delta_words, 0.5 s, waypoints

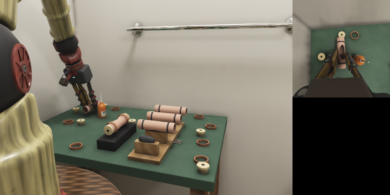R -238 288 1001, 16 91 37, 92 0 -39, 29. Camera 336, -1 26 97, 100 2 0

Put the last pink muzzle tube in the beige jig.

R right 22 up 132 near 30 tipnear 22 cw 23 tipleft 15 close 8
